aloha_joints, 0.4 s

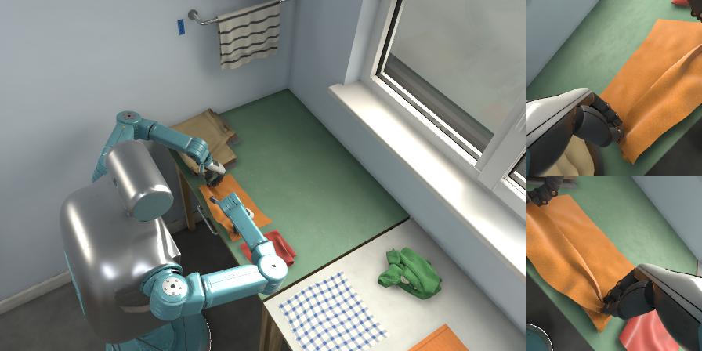R joints 83 13 -89 105 54 -88 82, 432 17 823, -30 -5 -95, 94 14 -31, 0, tips 15 37 126, 23 50 126, 4 51 126. L joints 69 63 -72 122 58 -76 53, 442 262 823, -31 3 -95, -95 9 31, 0, tips 15 -40 123, 21 -54 125, 4 -53 124. Torso joints 238. Base. Camera 35 -736 2218, 34 52 -78, 86 -52 3
[1.202, 1.105, -1.253, 2.123, 1.005, -1.331, 0.921, 0.00, 0.015, -0.040, 0.123, 0.021, -0.054, 0.125, 0.004, -0.053, 0.124, 1.451, 0.236, -1.559, 1.829, 0.935, -1.544, 1.440, 0.00, 0.015, 0.037, 0.126, 0.023, 0.050, 0.126, 0.004, 0.051, 0.126, 0.238, 0.000, 0.000, 0.000]

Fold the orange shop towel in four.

[1.162, 1.175, -1.256, 2.259, 0.998, -1.357, 0.989, 0.00, 0.016, -0.045, 0.121, 0.021, -0.050, 0.123, 0.004, -0.053, 0.124, 1.423, 0.235, -1.560, 1.925, 0.946, -1.604, 1.518, 0.00, 0.017, 0.055, 0.120, 0.020, 0.039, 0.121, 0.004, 0.045, 0.123, 0.238, 0.000, 0.000, 0.000]
